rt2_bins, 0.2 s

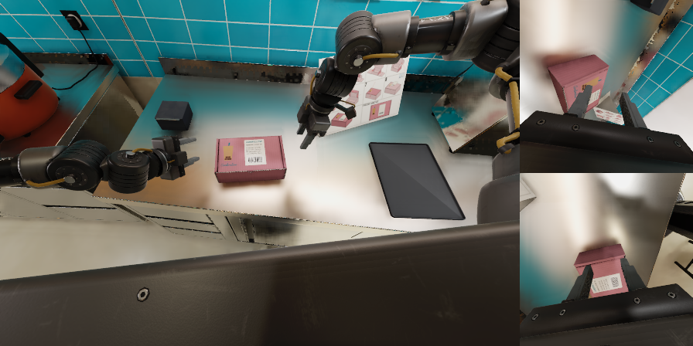R 501 -186 181, 1 17 -98, -100 4 0, 50. L 498 160 176, 68 -43 -59, 64 -2 77, 50. Base. Camera 117 -7 653, 50 -5 -87, -11 -99 0

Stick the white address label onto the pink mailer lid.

1 128 128 128 128 128 128 139 128 128 128 128 128 128 138 128 128 128
